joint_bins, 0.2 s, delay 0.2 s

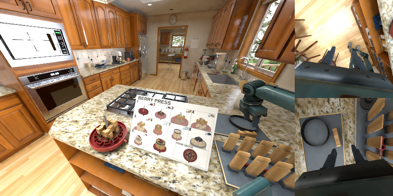R joints 106 89 -106 75 70 -95 102, 330 -697 156, -16 -32 -94, -89 45 0, 47. L joints 109 80 -87 105 -81 111 -145, 377 425 270, -1 1 -100, 15 -99 -2, 52. Torso joints 486. Base. Camera 116 -28 527, 83 -28 -48, -31 -95 0

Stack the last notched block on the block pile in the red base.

109 115 122 103 142 151 122 102 128 128 128 128 128 128 128 121 128 128 128 128
